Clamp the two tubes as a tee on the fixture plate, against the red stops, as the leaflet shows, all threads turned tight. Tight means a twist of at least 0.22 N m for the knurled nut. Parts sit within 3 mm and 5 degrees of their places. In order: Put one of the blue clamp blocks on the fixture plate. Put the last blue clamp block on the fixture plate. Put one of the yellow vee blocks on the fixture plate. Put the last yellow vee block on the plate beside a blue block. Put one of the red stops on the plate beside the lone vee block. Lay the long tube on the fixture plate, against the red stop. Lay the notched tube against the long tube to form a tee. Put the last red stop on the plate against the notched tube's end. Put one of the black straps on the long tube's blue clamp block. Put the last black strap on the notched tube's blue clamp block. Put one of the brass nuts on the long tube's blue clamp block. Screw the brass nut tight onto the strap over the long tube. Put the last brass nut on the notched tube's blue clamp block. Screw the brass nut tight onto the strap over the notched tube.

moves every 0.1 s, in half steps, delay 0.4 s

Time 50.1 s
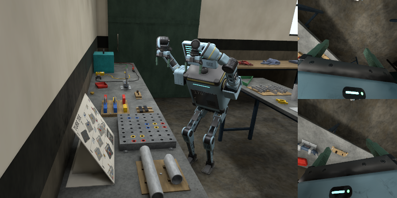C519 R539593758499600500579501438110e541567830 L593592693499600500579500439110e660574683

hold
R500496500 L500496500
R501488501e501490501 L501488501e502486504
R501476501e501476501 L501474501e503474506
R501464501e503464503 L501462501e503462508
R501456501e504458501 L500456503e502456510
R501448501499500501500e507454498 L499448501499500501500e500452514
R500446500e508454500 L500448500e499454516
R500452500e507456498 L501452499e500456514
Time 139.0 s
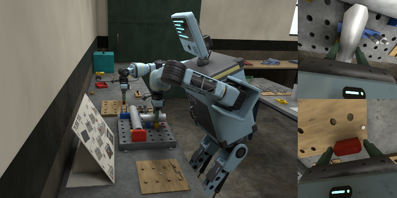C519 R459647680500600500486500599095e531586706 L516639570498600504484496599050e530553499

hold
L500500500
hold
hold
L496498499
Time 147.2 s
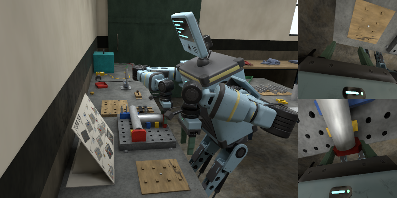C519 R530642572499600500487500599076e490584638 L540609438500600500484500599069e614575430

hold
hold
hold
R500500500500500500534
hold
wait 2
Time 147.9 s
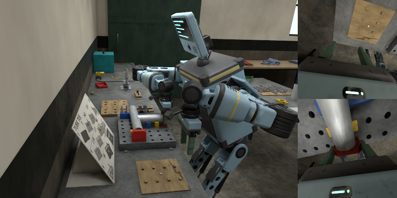C519 R530642572499600499487501599076e490584638 L540609438500600500484500599069e614575430

R500496500
R500480500
R499460501
R489444512
R476438525
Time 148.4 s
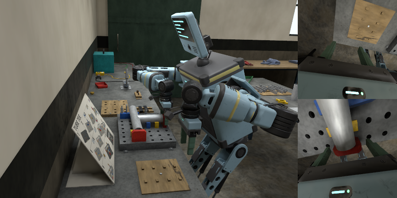C519 R530642572499600499487501599110e490584638 L540609438500600500484500599069e614575430

R457450550
R442472572500498500500
R437488586
R441496590501498499500e539504621
R447502593501498499500e549506616
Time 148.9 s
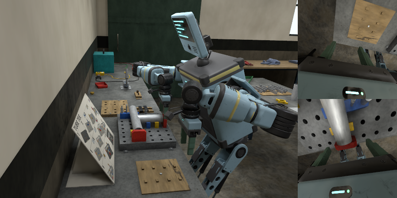C519 R527631575499600499487501599110e490578643 L540609438500600500484500599069e614575430

R453506596e559510612
R458510598500498500500e569512607
R465512600
R472518601503498500500
R477520602
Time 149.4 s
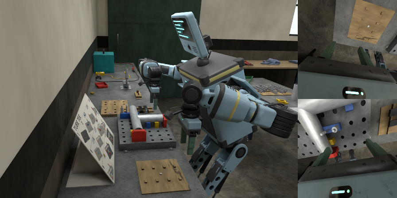C519 R512627598500600499485501599110e500578673 L540609438500600500484500599069e614575430

R482524602500498500500
R489530603500498500500
R496536599
R499542591501498501500
R503546572
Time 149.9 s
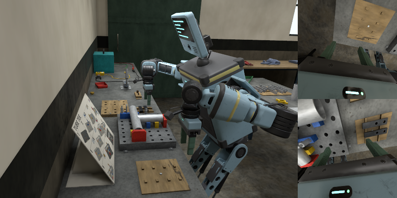C519 R503632628500600500483500599110e526582704 L540609438500600500484500599069e614575430

R504548554
R503542531
R500536514500500500500
R500524503
R500514500
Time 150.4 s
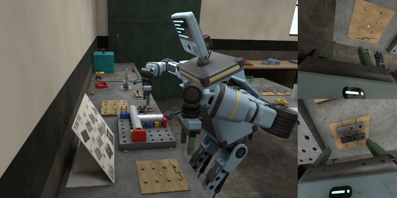C519 R503641650500600500482500598110e546583713 L540609438500600500484500599069e614575430

R500506500
hold
hold
R499516499500502500500
R496532499500504500500
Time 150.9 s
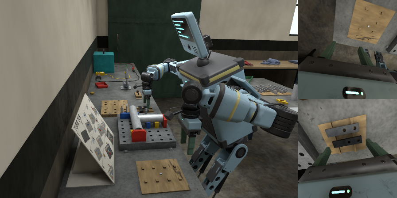C519 R504650654500600500482500598110e549583715 L540609438500600500484500599069e614575430

R496534499
R499526499
R500516500
hold
hold
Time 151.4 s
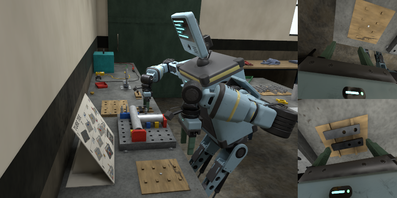C519 R503654654500600500483500599110e548584714 L540609438500600500484500599069e614575430

hold
R500500500500500500460
R500500500500500500460
R500500500500500500460
R500500500500500500490
R500490500500500500490
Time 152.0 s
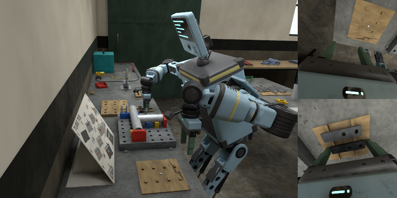C519 R503657654500600500483500599110e547584714 L540609438500600500484500599069e614575430

R499472499500500500490
R493456485500490500500
R485446466500476500500
R476444450500462500500
R469446440500450500500
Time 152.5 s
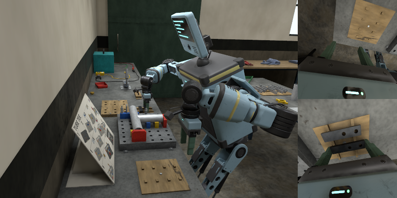C519 R503654654500600500483500599097e548584714 L540609438500600500484500599069e614575430

R468450436500444500500e426494465
R466454434500444500500
R465454433500442500500
R466458431500442500500
R466460431500444500500
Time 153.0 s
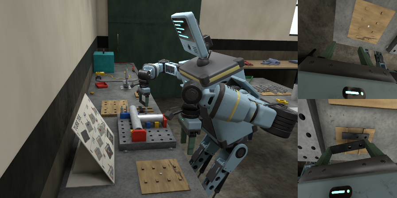C519 R496640641500600500449500586097e533584708 L540609438500600500484500599069e613575430

R466460429499444501500
R466462429499444501500
R466464429500442500500e445482436
R465468430500444500500e450480433
R465470430499444501500e456484433
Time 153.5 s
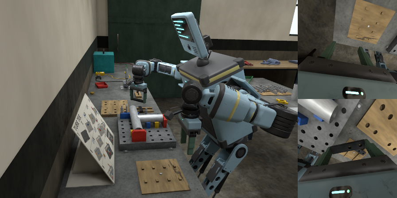C519 R487629622500600500412500547097e514581693 L540609438500600500484500599069e613575430

R467478433499452501500e462490436
R470486436500462500500e465494436
R475496448500474500500e475496451
R484512468
R493518487499496501500
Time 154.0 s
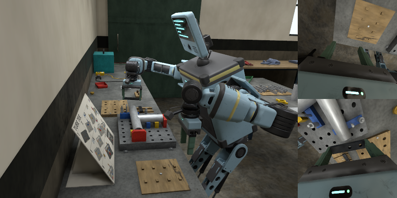C519 R477621604500600500400500498097e501577676 L540609438500600500484500599069e614575430

R497516497
R500510500
hold
R501502501
hold
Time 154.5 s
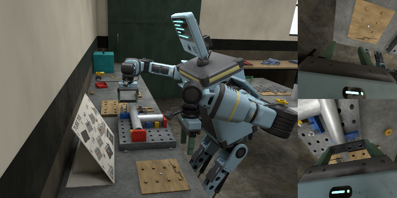C519 R473623596500600500401500486097e497578668 L540609438500600500484500599069e613575430

hold
hold
hold
R499502499
R499506499501502499500
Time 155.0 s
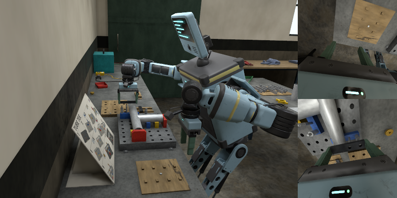C519 R473624596500600500401500486097e497579668 L540609438500600500484500599069e613575430

R499510499
R500510500
R500508500
R500508500
R500508500
R501508499
R501508499
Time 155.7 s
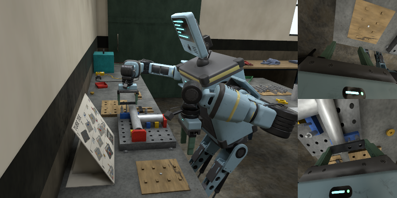C519 R473626596500600500401500487097e497579668 L540609438500600500484500599069e613575430

R501510501
R501510501
R500510500
R500508500
R500508500
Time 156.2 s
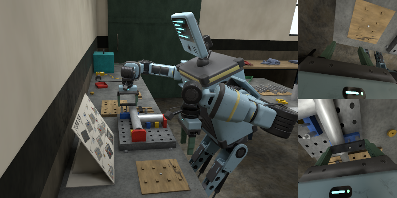C519 R473629596500600500401500487097e497581668 L540609438500600500484500599069e613575430

R500508500
R500508500
hold
R500504500
hold
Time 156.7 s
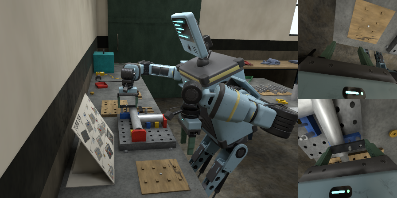C519 R473631596500600500401500487097e497582668 L540609438500600500484500599069e613575430

hold
R500500500500500500500
hold
hold
hold
R500500500500500500513
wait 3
R500492500
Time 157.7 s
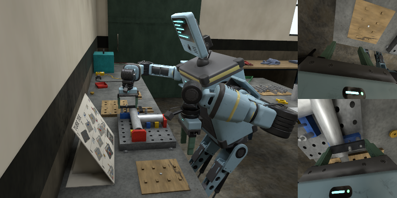C519 R473632596500600500401500487097e497582668 L540609438500600500484500599069e613575430

R500474500499500499500
R503460508
R511454529
R520464555
R527494581500498500500
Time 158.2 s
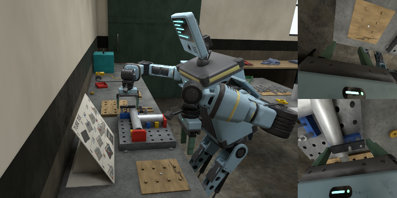C519 R473631596500600500401500487110e497582668 L540609438500600500484500599069e613575430

R533522598
R536538601501498499500
R536544598501496499500
R535546597
R533550595499498499500
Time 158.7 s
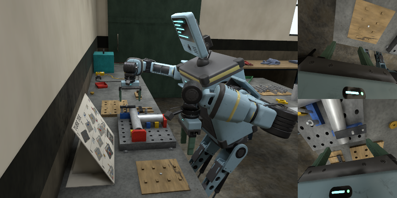C519 R478624609500600500401500486110e506581683 L540609438500600500484500599069e614575430

R533552593
R532554586500498500500
R526552572
R519546552501498499500
R511540532
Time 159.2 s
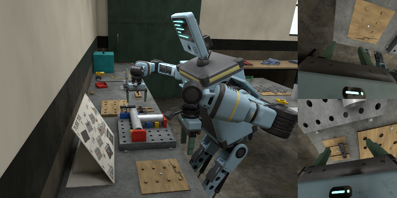C519 R488636636501600499401501484110e527585704 L540609438500600500484500599069e614575430

R506532517
R502522507
R500512500
hold
hold
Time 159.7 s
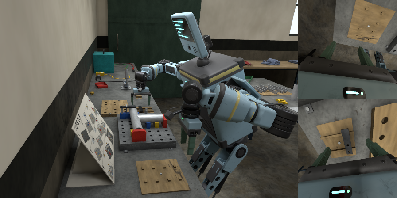C519 R493648650501600500402501482110e539585711 L540609438500600500484500599069e614575430

R500500500
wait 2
R499510499499504501460
R497518500500508503460
R499522501500506503460
R499518499500502500460
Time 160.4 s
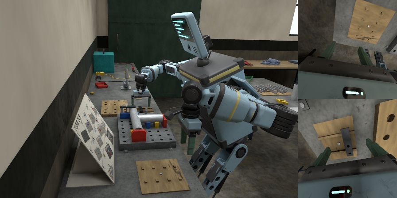C519 R493651651501600500402501482110e539586711 L540609438500600500484500599069e613575430

R500510500500502500471
hold
hold
hold
hold
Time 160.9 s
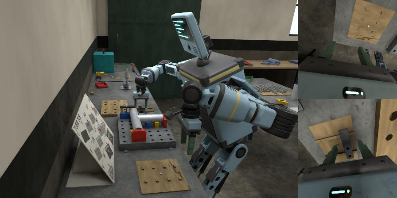C519 R493656651500600500401500486050e539586711 L540609438500600500484500599069e613575430

hold
R500500500500500500460
R500500500500500500460
R500500500500500500460
hold
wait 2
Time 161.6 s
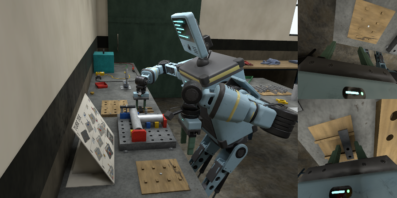C519 R493656651499600500401499487033e539586711 L540609438500600500484500599069e613575430

R500492500
R500474497
R501454487
R504440473
R508434455
R510432435e449488473
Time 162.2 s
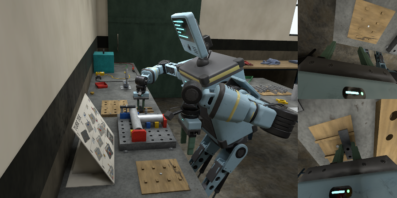C519 R493653651499600500401499487024e539586711 L540609438500600500484500599069e613575430

R511436419
R514442411
R515450409
R514454408
R515458403
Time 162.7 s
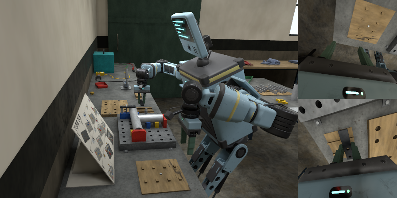C519 R495636637499600500401499486024e529584705 L540609438500600500484500599069e613575430

R515462403501498499500e425478414
R516464402e432474409
R516468402e440476406
R515474403e449482406
R514480405e457482403
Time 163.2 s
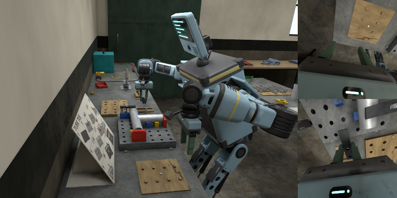C519 R499624611500600500401500486024e508580686 L540609438500600500484500599069e613575430

R515488412e467484413
R513498423e476490424
R507508446
R506522470
R504524487
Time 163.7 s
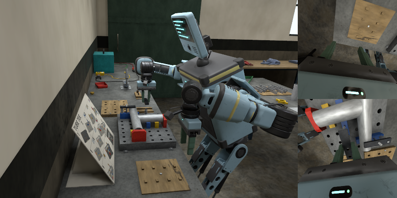C519 R502618585500600501401500486024e494574661 L540609438500600500484500599069e613575430

R500516497
R500508500
hold
hold
hold
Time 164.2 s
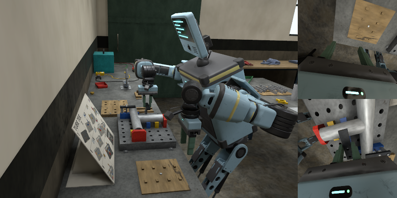C519 R504622577500600500401500486024e492575653 L540609438500600500484500599069e613575430

R500502500
R500506500500502500500
R500510500
R500510500
R500510500
R500510500
R500512500
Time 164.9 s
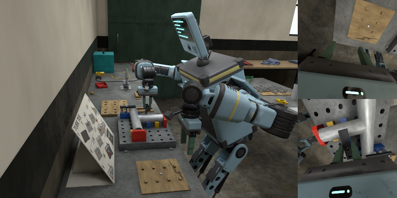C519 R504624577500600500401500486024e492577653 L540609438500600500484500599069e613575430

R500512500
R500510500
R500510500
R501510501
R501510501
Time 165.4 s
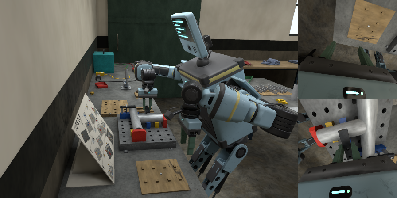C519 R503627577500600500401500487024e492579653 L540609438500600500484500599069e613575430

R500510500
R500510500
R500508500
R500508500500500500500
R500500500
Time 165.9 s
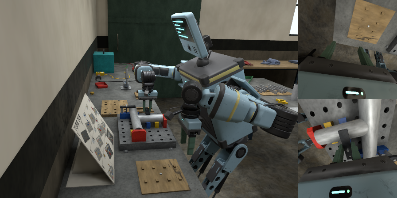C519 R504630578500600500401500487024e492580653 L540609438500600500484500599069e613575430

hold
hold
hold
hold
hold
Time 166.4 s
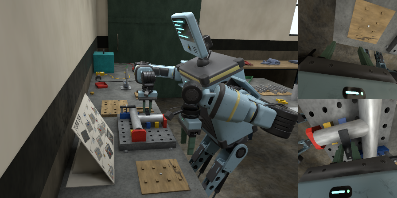C519 R503631577500600500401500487024e492581653 L540610438500600500484500599069e613575430

R500500500500500500530
hold
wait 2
R500494500
R500476500
R496456502
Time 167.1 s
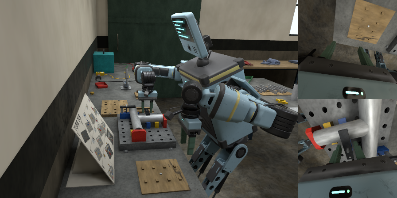C519 R503631577500600500401500487045e492581653 L540609438500600500484500599069e613575430

R482440505500496500500
R458438509503488500500
R425458517504474501500
R403484523506460500500
R394500526507452501500
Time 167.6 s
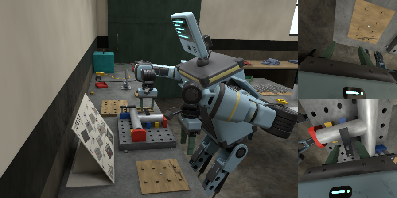C519 R503626578500600500401500487054e492578653 L540609438500600500484500599069e613575430

R393508525507450504500
R393514525506448506500e500502500
R393518525506448506500e498502496
R390522525504448507500e497504492
R394528523504450507500
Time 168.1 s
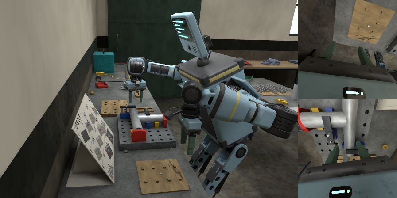C519 R480617583499600504410501456054e493576656 L540609438500600500484500599069e613575430

R396532522506450508500
R397538521504448510500
R399544519503448508500
R401552519503448508500
R413560516502450510500
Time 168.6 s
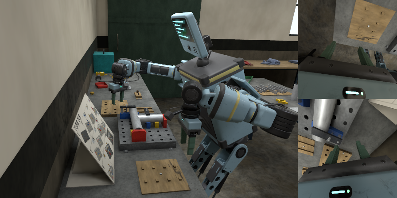C519 R455622590493600506436500423054e492577654 L540609438500600500484500599069e613575430

R423566514500454508500
R442566508500466506500
R462562505500478506500
R482552502
R494536500
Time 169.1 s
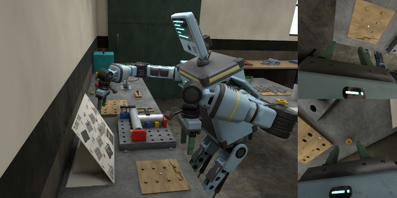C519 R429634596483599504478500402054e491583649 L540609438500600500484500599069e613575430

R499524499
R499514499
hold
hold
hold
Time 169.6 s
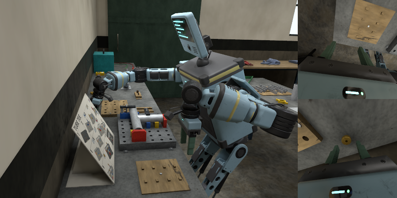C519 R420649598480598501496500400054e491590645 L540609438500600500484500599069e613575430

R500516503500498500500
R499532504
R499538504
R500530500
R503518500
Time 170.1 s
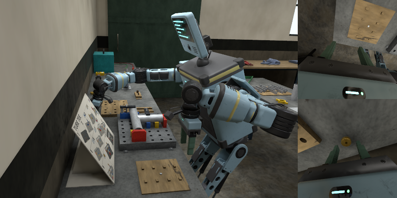C519 R420651598480598501496500400054e491591645 L540609438500600500484500599069e613575430

R500506500500500503500
hold
R500500500500500500500
hold
R500498500500500500460
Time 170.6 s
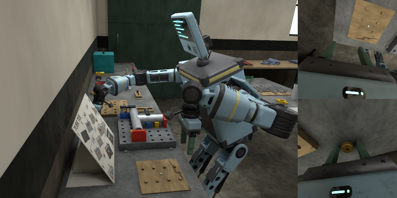C519 R420658598479598501496500400054e491594645 L540609438500600500484500599069e613575430

R500500500500500500460
R500500500500500500460
R500500500500500500462
hold
hold
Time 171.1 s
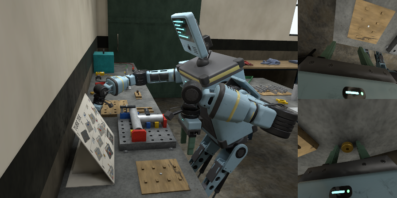C519 R420658598479598501496500400038e491594645 L540609438500600500484500599069e613575430

R500498500
R500482500
R504464498500498500500
R517444497500488500500
R534434496500478500500
R552424495499466499500
R569426494500458497500
